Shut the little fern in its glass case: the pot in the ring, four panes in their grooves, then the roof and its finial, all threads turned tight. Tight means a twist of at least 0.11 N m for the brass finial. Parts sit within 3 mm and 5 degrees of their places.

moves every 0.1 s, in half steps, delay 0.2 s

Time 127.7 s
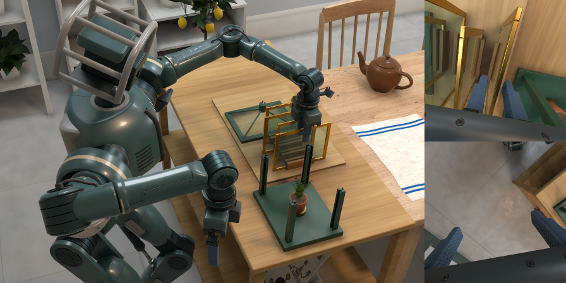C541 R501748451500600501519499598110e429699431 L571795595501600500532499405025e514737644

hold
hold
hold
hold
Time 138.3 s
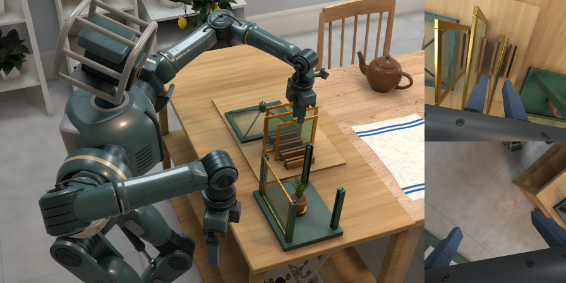C541 R501748451500600501519499598110e429699431 L567789606500600500533500406025e507729651

L500518500e500500500
hold
hold
L500500500500500500475
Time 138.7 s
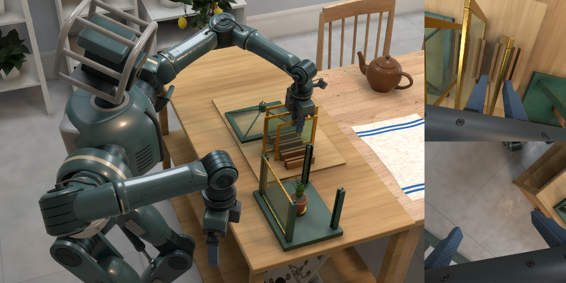C541 R501748451500600501519500598110e429699431 L567795606501600501533500406025e508730651

hold
hold
hold
hold
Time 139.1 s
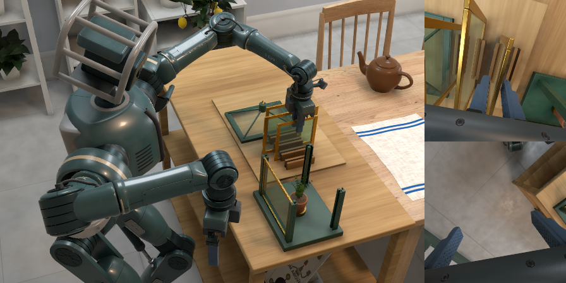C541 R501748451500600501519499598110e429699431 L567795606501600500533500406011e508730651

hold
hold
hold
L499484502
L500468500
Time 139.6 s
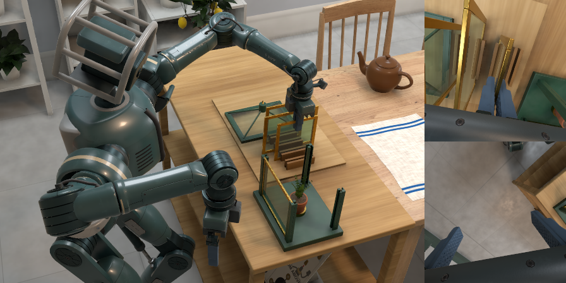C541 R501748451500600501519499598110e429699431 L567795606501600500533500406005e508730651

L500448500
L500432497
L498420493
L497412485
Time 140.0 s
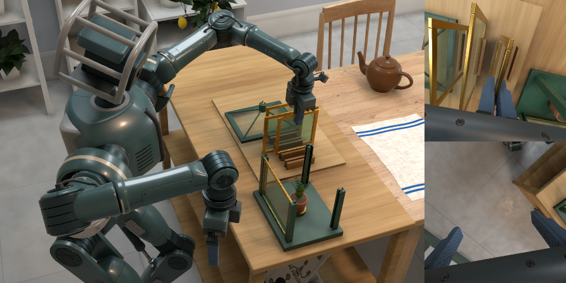C541 R501748451500600501519499598110e429699431 L567787606501600500533500406005e507728651

L491410470
L487414456e501460473
L481422444e502456466
L479430434
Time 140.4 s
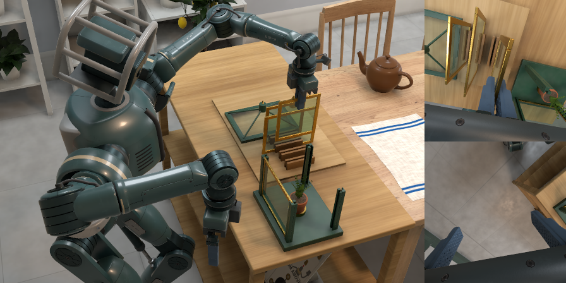C541 R501748451500600501519500598110e429699431 L565766600501600500533500406005e507719646

L477438427
L475444423
L475450420
L476456421
